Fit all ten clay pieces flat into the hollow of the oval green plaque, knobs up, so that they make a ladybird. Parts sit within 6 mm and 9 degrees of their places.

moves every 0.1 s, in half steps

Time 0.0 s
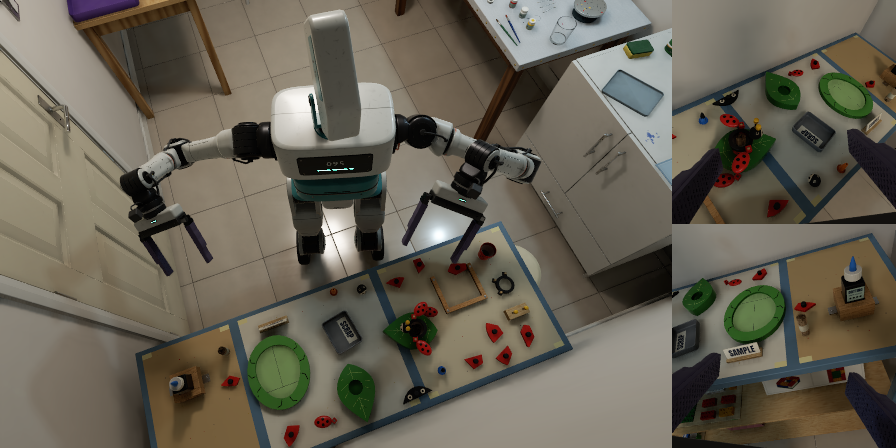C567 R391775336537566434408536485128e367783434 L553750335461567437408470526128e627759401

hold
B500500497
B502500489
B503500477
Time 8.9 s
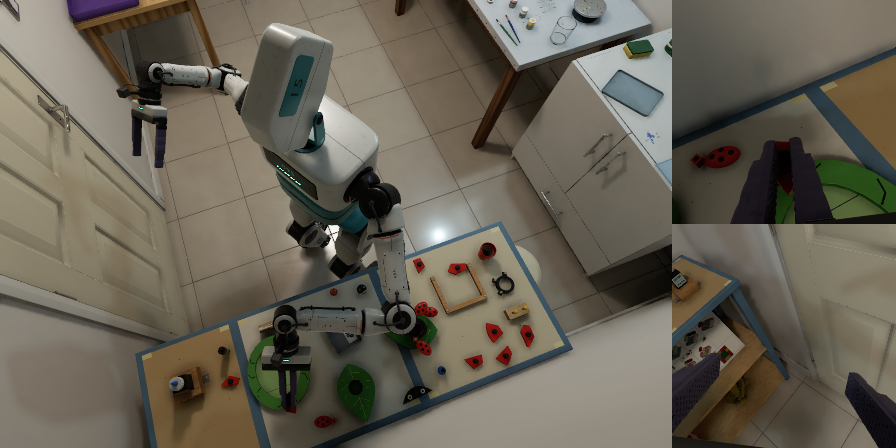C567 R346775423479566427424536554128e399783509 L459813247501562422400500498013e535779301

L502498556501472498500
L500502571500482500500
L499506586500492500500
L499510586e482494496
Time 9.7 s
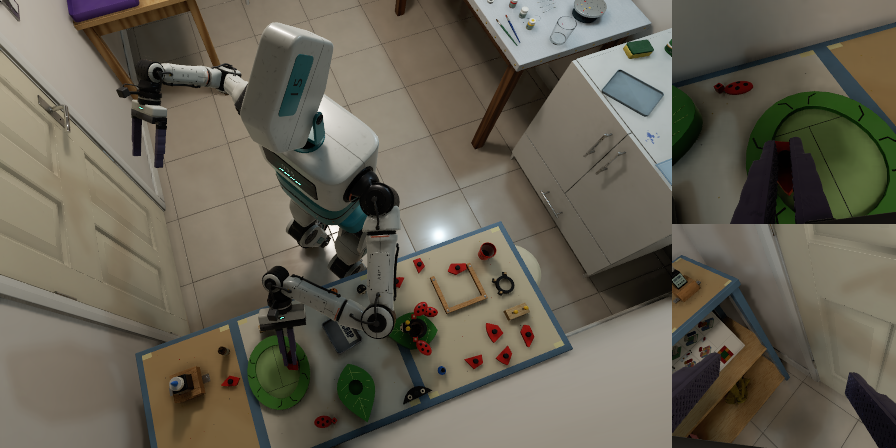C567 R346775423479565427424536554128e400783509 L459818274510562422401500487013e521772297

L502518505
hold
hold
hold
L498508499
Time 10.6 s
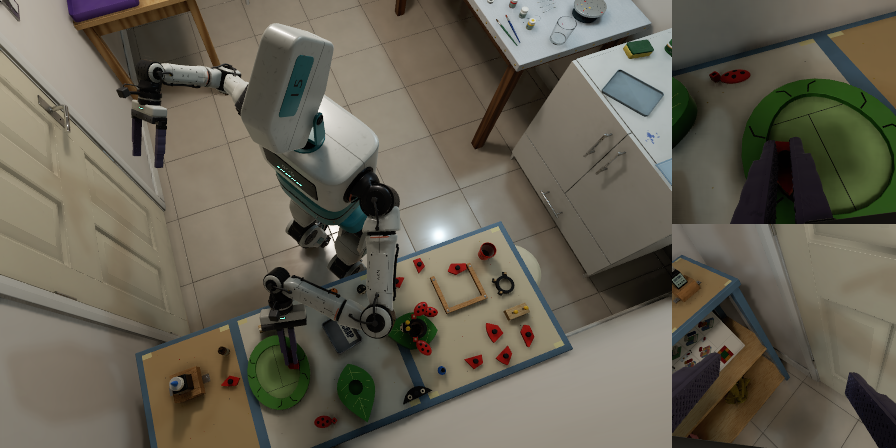C567 R346775423479565427424536554128e399784509 L458823274510562422401500487013e521775298

L504506502
L504504502
hold
L500502500
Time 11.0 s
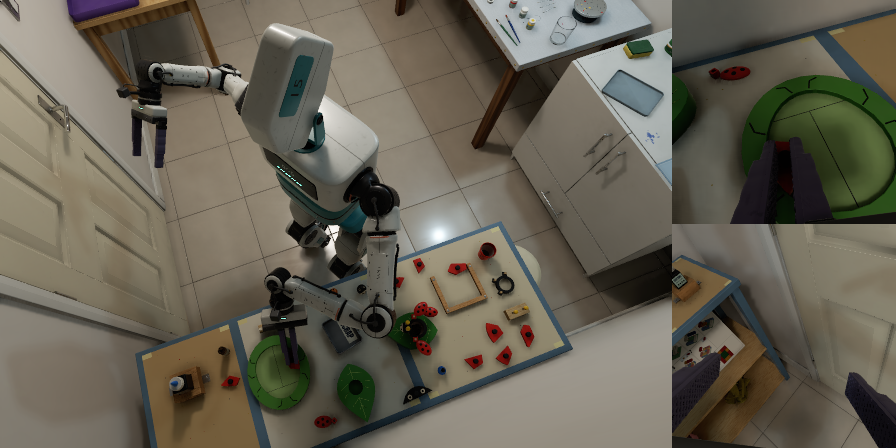C567 R346775423479566427424536554128e399784509 L459824275510562422401500487013e521775298

hold
L500500500
hold
L500500500500500500510
L500500500500500500508
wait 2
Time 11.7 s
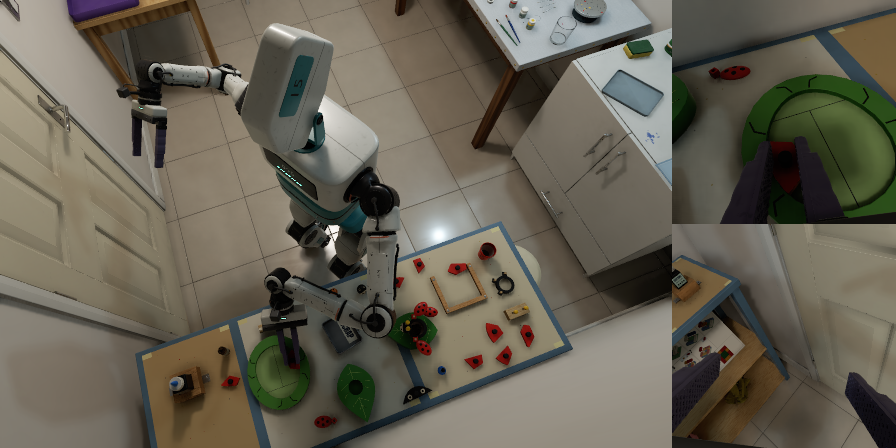C567 R346775423479565427424536554128e399784509 L459824275510562422401500487023e521775298

L500498500
L500482500
L505466498500498500500
L528462493504490500500e511460485
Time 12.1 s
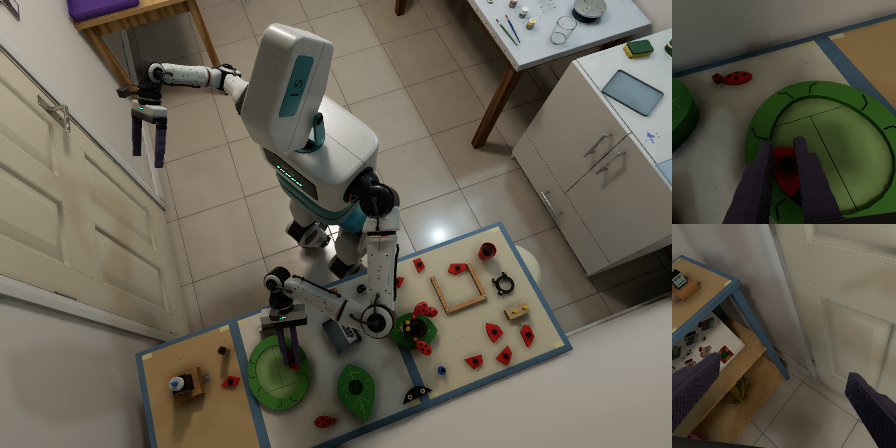C567 R346775423479565427424536554128e399784509 L459820274511562422401500486021e522774298

L554466488511480501500e525436479
L581474483514474504500e553444485
L597484482514470504500e571466496
L602492480514468504500
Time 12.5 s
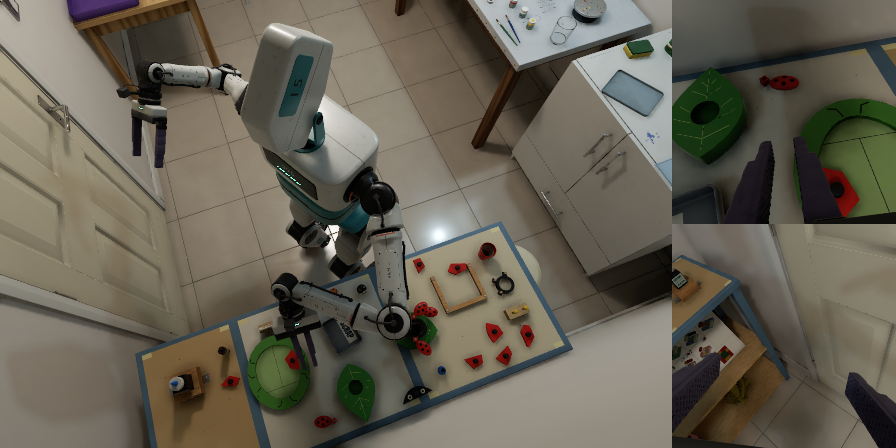C567 R346775423479565427424536554128e399784509 L476814271522569431405500469021e533763295

L602494480515468505500
L604496481515468505500
L602498480513468506500
L602498480512470508500
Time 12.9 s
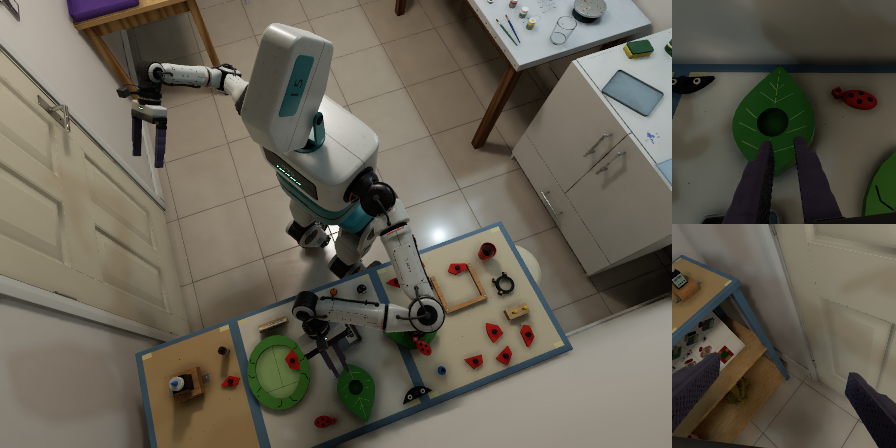C567 R346775423479565427424536554128e399784509 L499814267534578447416500446021e551757298

L602498482512470508500
L602498482511470510500
L600498481511470510500
L600496481511470510500
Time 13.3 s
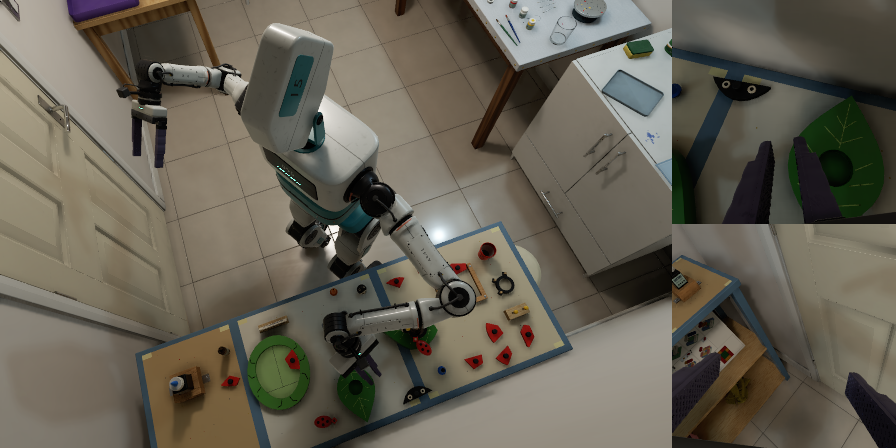C567 R346775423479565427424536554128e399784509 L522813263538584463430500428021e569750307

L595498481508470511500
L578498484505476509500
L558498490504482506500
L531498495504490502500
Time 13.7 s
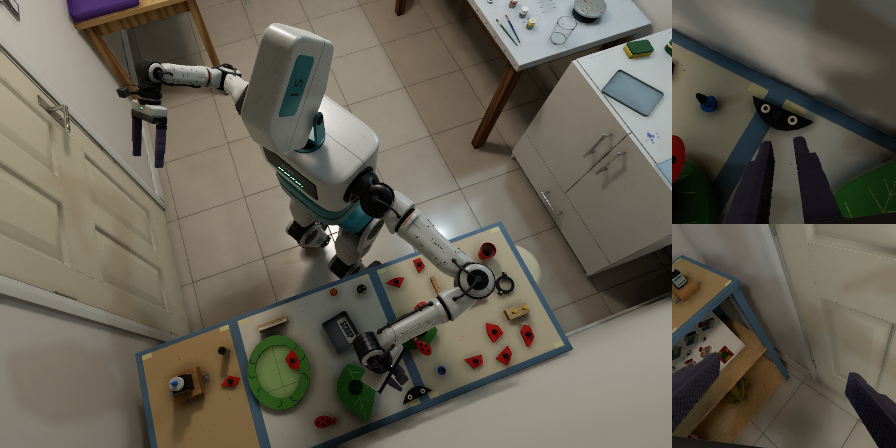C567 R346775423479565427424536554128e399784509 L540813259538589474445499416021e578745315

L510500498
hold
hold
L519506487500500500513
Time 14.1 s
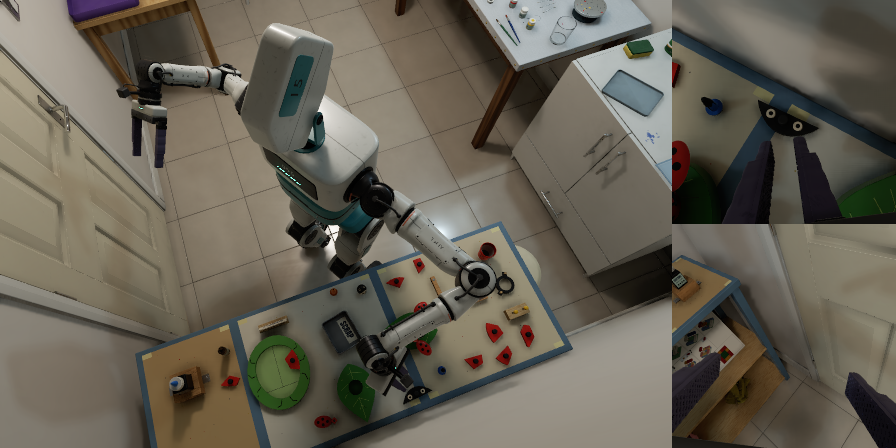C567 R346775423479565427424536554128e399783509 L541813259539589476446500416021e579745315

L539516474
L548532469
L546544469
L532546480
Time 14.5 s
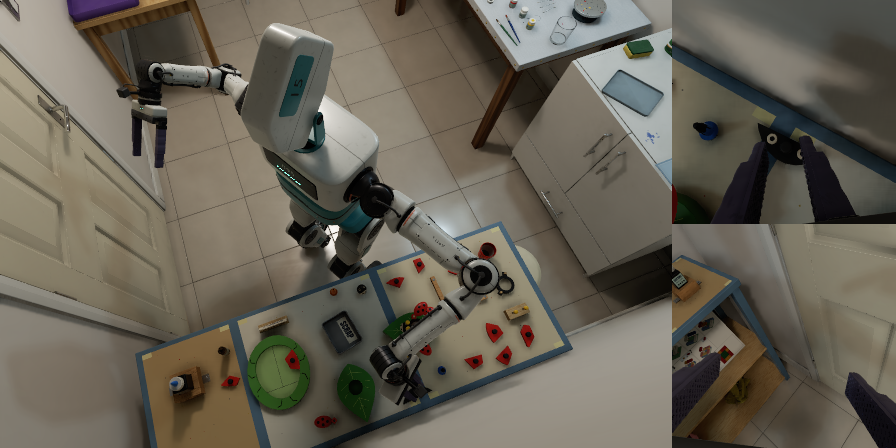C567 R346775423479565427424536554128e399783509 L550819253539589476446501416034e580744317

L513542491
L504534497
L500522500
L499510502
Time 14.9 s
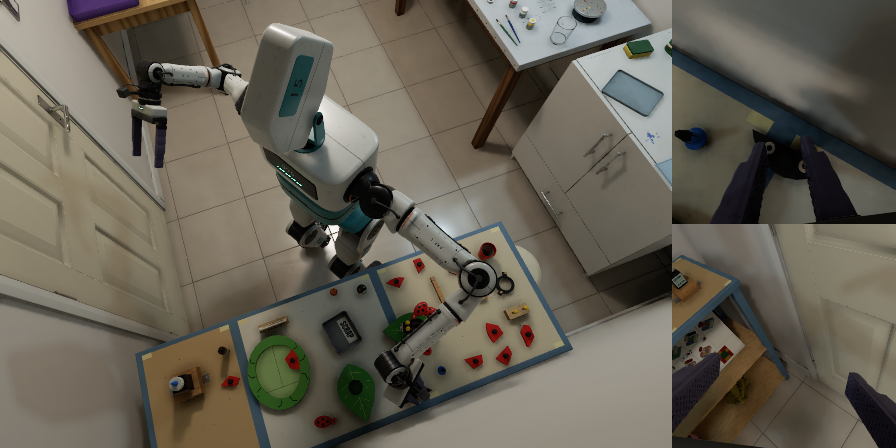C567 R346775423479566427424536554128e399783509 L552827252539589476446500416034e580745316

hold
L500500500
hold
L500500500500500500466
hold
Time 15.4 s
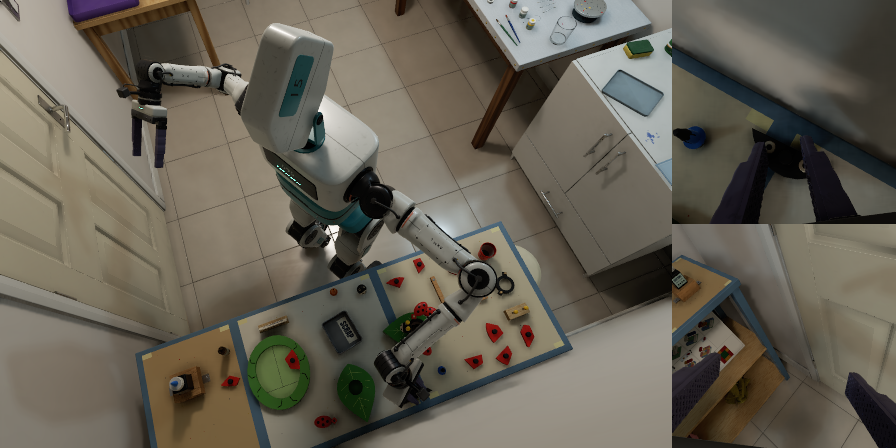C567 R346775423479566427424536554128e399783509 L552827252539589476446500416034e580745316

hold
hold
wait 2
L500498500
L501484498500504500500
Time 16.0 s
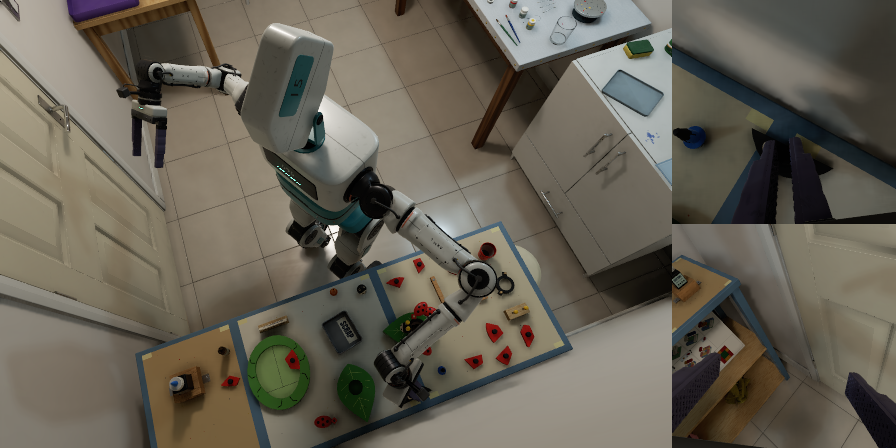C567 R346775423479566427424536554128e399783509 L552827252539589476446500416012e580745316

L499468497500508500500
L497456501500516500500
L493450501500524500500
L487446500500530500500
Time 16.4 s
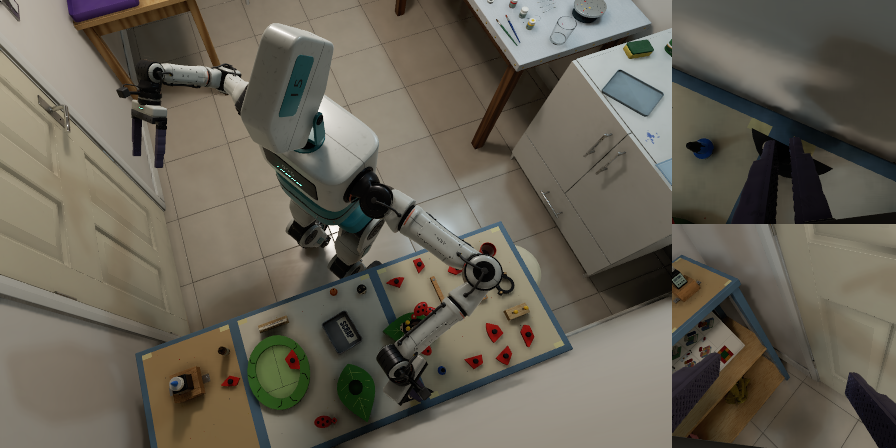C567 R346775423479566427424536554128e399783509 L551818252535589471436500423012e583742320

L478444501500536500500e518492522
L462452500500536500500
L451464501500536500500
L441478503500536500500
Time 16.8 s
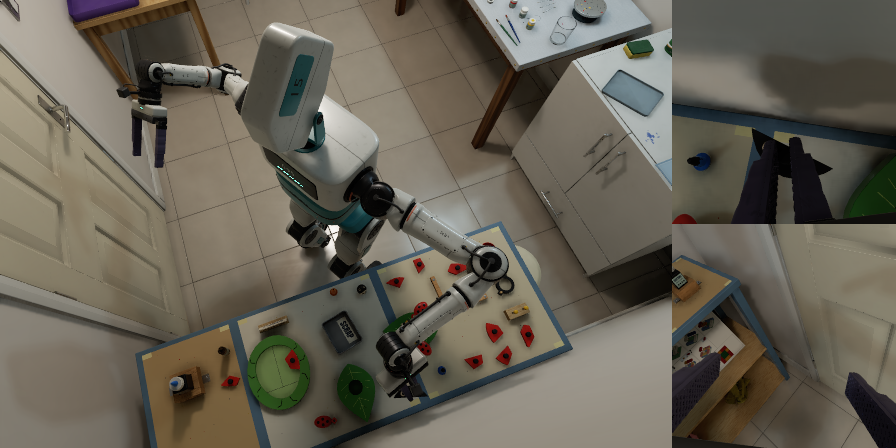C567 R346775423479565427424536554128e400783509 L543808252526589462417500444012e585740323

L436488505500536500500
L434492504500536500500
L434494504500536500500
L436496505500536500500
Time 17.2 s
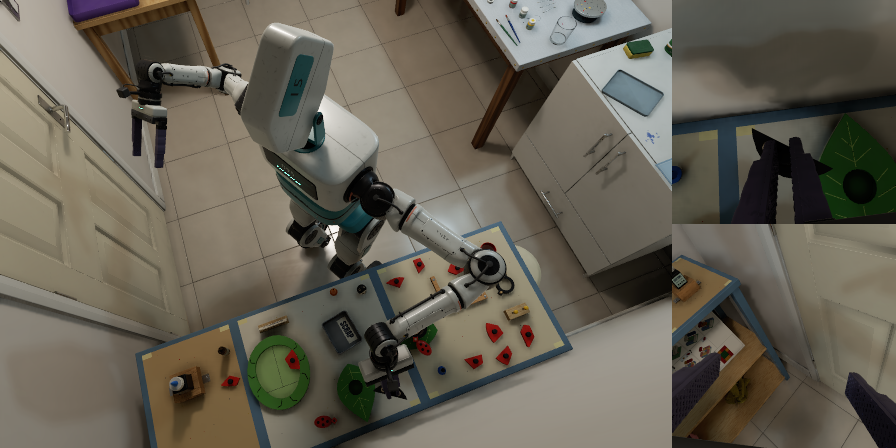C567 R346775423479566427424536554128e399783509 L529805253515589457405501469012e584741321

L435500507501538503500
L433500506501538503500
L434500504500536500500
L433500506500536500500
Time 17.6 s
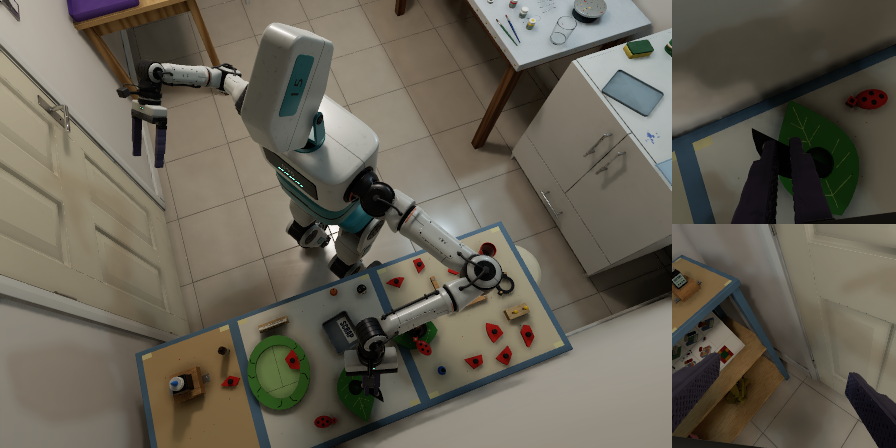C567 R346775423479566427424536554128e399783509 L514805254502589455400500497012e581743317

L435502507499536502500
L435504507499536502500
L435504507500536500500
L435506507500536500500
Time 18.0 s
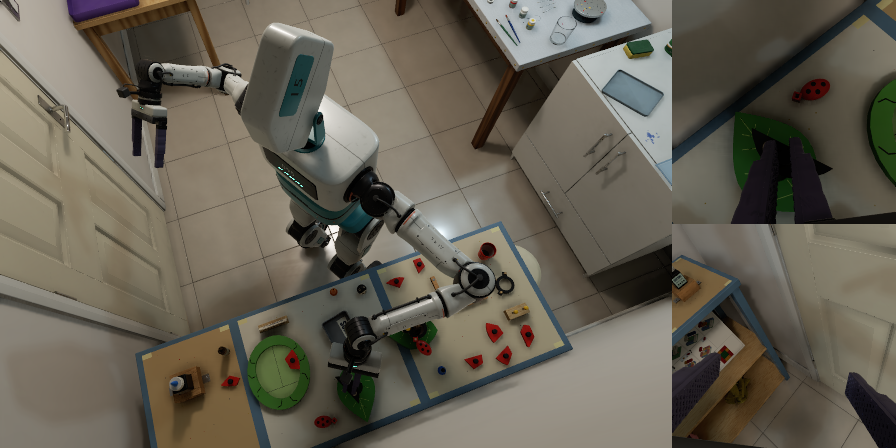C567 R346775423479565427424536554128e399783509 L501806255490589455402500522012e577745313

L436510505500536500500
L440520505500536500500
L446530507499536502500
L457542506499536502500
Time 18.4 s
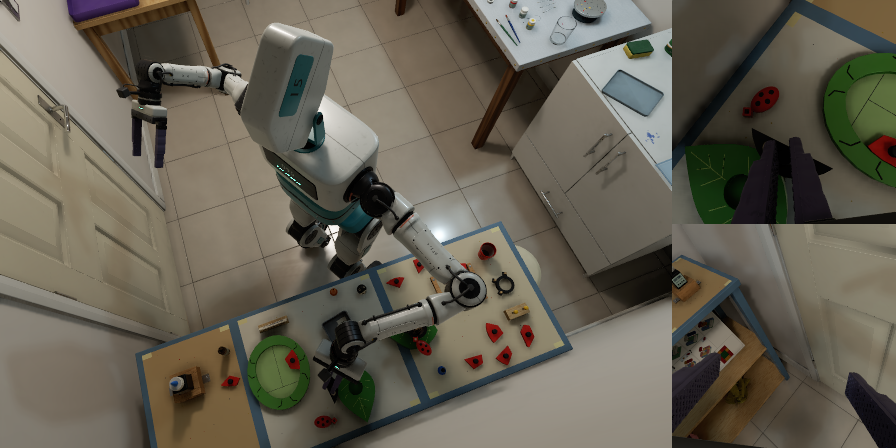C567 R346775423479566427424536554128e399783509 L486810257477589461414500551012e572748309

L471552504500536500500
L484552501500532500500
L493544501500526500500
L496536503500518500500
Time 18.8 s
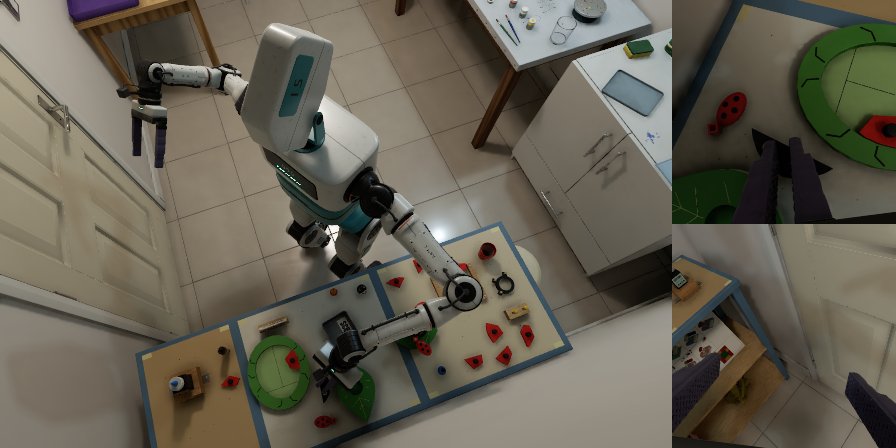C567 R346775423479566427424536554128e399783509 L481821257468589468429500571012e571750309

L499530502500510500500
L500522500
L500518500500502500500
hold
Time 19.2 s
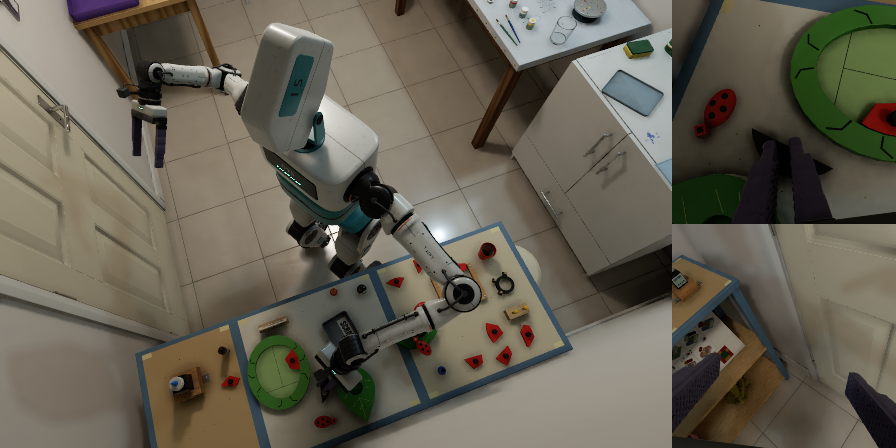C567 R346775423479565427424536554128e399783509 L481827257467589469433500574012e571751309

L500502500
hold
hold
L500500500500500500521
hold
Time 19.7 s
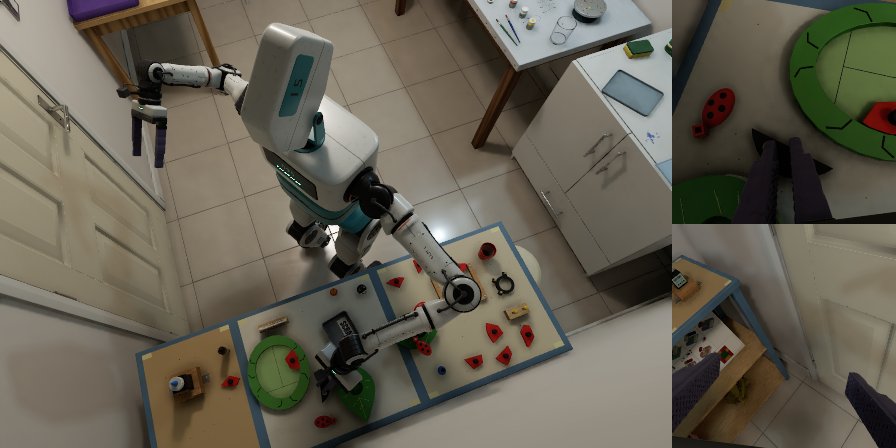C567 R346775423479565427424536554128e399783509 L481827257466589469433500574013e571751309

hold
hold
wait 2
L500494500500498500500
L500484500499496502500
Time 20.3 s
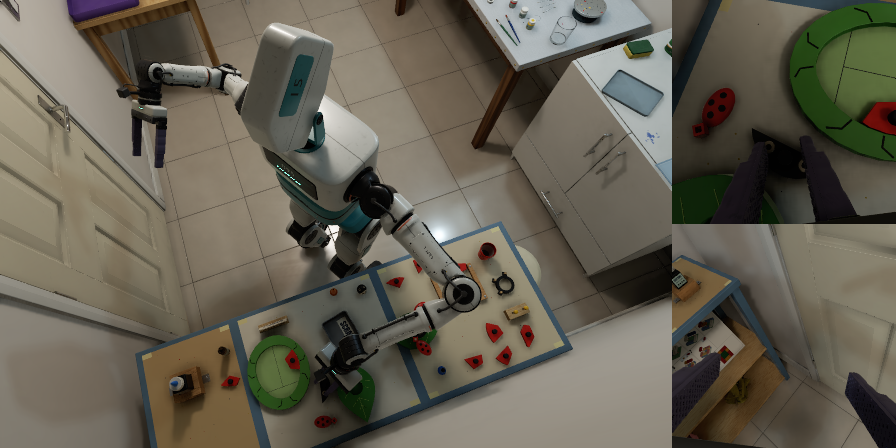C567 R346775423479566427424536554128e399783509 L481827257466589469433500574033e571751309

L501482498498490504500
L501490498496480505500
L500496500494472504500
L502496501493468506500
